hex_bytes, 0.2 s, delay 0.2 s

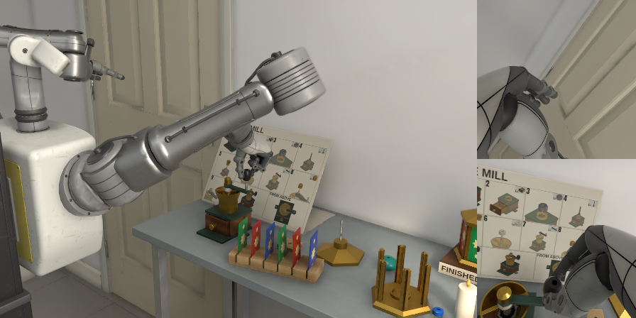R 23 498 1390, -20 93 31, 84 0 54, 9, tips 16 32 134, 17 66 135, 7 48 68, -11 47 60. L -427 285 1785, 64 33 70, 73 2 -68, 104, tips 9 10 133, 25 -112 135, 7 -113 135, -11 -113 131. Base. Camera 690, 0 31 95, 100 0 0

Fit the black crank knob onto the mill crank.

7E87FC8307F280E7FAFFF800800800800800800800800800800800800800800800800800800000800800800800800800800800800800800800800800800
